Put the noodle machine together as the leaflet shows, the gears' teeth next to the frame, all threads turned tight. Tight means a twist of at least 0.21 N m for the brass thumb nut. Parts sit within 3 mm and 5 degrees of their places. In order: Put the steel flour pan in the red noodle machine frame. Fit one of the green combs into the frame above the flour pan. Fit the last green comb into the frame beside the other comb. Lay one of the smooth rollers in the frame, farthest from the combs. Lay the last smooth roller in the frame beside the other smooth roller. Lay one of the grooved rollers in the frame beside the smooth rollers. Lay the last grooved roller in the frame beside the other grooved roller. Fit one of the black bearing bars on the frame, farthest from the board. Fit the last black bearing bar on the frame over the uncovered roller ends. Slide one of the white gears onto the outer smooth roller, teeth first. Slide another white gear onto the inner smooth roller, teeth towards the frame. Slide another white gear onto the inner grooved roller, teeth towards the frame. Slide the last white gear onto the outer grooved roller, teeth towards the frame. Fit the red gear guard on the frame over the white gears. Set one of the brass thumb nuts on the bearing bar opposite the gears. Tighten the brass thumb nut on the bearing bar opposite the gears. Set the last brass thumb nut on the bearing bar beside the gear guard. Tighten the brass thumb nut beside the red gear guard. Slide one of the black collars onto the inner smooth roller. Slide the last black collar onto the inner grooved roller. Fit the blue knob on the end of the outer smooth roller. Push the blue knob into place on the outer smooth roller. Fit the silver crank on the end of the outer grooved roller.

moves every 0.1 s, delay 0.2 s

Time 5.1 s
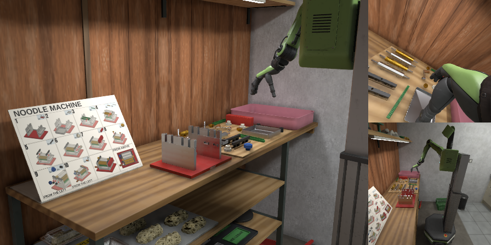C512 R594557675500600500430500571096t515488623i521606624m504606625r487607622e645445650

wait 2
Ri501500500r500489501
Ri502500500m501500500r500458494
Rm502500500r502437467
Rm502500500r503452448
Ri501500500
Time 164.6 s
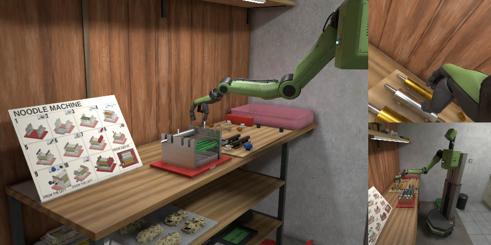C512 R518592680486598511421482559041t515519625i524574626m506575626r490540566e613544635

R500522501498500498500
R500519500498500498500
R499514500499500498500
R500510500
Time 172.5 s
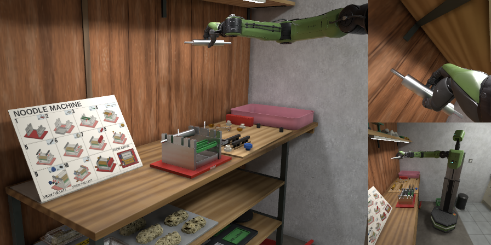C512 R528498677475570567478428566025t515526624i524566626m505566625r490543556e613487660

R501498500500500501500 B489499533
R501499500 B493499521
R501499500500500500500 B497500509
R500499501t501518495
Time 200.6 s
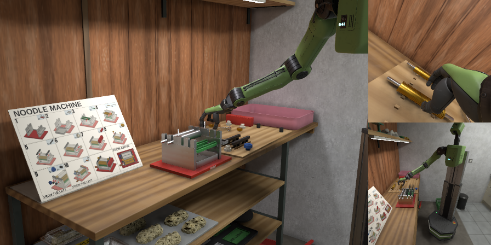C512 R529601672482597514423477559041t515519624i524575625m506574625r490540566e621523637

R500512500
R500506500500500500500
hold
hold
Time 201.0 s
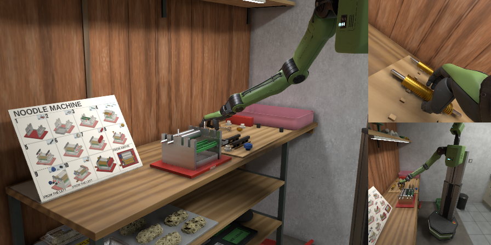C512 R529607672483598513422478559041t515519624i524575625m506574625r490540566e617527632

Rt500505500i500495500m500496500
hold
Ri500495500m500496500
Rt500504500i500498500m500496500
Ri500501500m500498500
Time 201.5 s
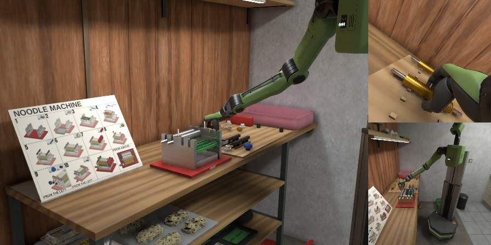C512 R529608671483598513422479559036t515521624i524572625m506572625r490540566e616528632

Rt500503500i500501500m500501500
Rt500503500
R500500500t500504500
hold
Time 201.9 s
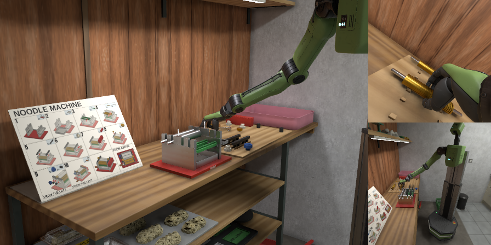C512 R529608672483598513422479559030t515527624i524571625m506571625r490540566e616527632

Ri500498500m500498500
Rt500508498i499495499m500495499r500500498
Rt501514495i499492498m500492497r500500497
Rt501516495i499492498r500500497
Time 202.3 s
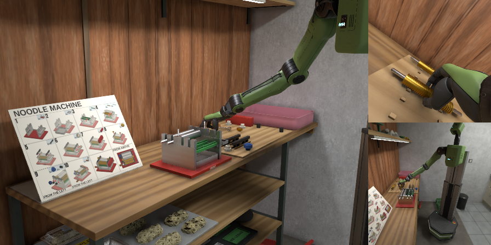C512 R529608672483598513422479559027t515528624i524571625m506571625r490540566e616528632

Rt501516495i499492498m500492497r500500497
Rm500492498r500500497
Rr500500497
Rr500501497
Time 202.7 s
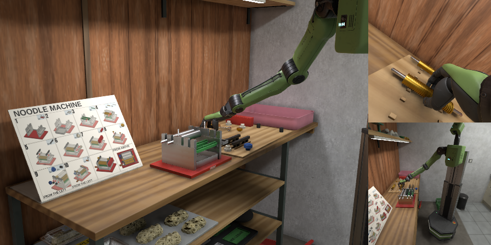C512 R529608672483598513422479559025t515530624i523569625m506569625r490540562e616528631

R500491500
R500478500501500501500r500501498
R500461500502500502500
R502447499502500503500r500501498
